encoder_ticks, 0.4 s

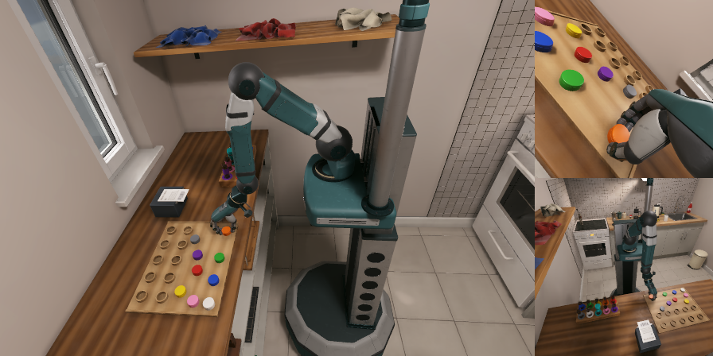R joints -12 40 138 -35 0, 458 100 23, 0 0 -100, 98 21 0, 29, tips 15 23 124, 21 67 125, 4 67 125. Torso joints 727. Base. Camera 118 817 870, 16 -76 -62, -99 -13 -10
1911,2507,3617,1645,2046,29,15,23,124,21,67,125,4,67,125,727,0,0,2048

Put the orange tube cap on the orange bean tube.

1943,2420,3651,1698,2044,14,15,31,122,21,63,124,4,64,125,727,0,0,2048
